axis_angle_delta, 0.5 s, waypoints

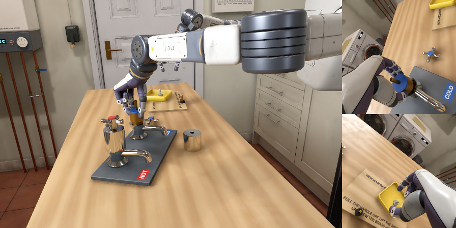R 611 -207 153, 0 0 -100, 96 29 0, 25, tips 15 19 125, 15 74 125, 7 44 74, -10 41 66, -22 39 59. L 650 182 96, -1 0 -100, -80 60 0, 34, tips 13 -22 124, 24 -71 125, 6 -70 125, -10 -40 59, -21 -40 54. Base. Camera 412 912 368, 17 -92 -35, -99 -16 -4

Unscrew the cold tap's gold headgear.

right position: -0.1 0.0 -0.1; rotation: -0.38 0.32 0.87 0.6; gripper: 2.5; thumb: 0.0 0.0 0.0; index: 0.0 0.0 0.1; middle: 0.0 0.0 0.0; ring: 0.0 0.0 0.0; little: 0.0 0.0 -0.1
left position: 0.1 -0.2 0.1; rotation: 0.00 0.00 1.00 53.0; gripper: 1.9; thumb: 0.6 -2.1 -0.6; index: -0.2 1.3 -0.3; middle: 0.0 0.9 -0.2; ring: -0.1 -0.2 -0.2; little: 0.0 -0.2 -0.3
base: 0.0 0.0 0.0
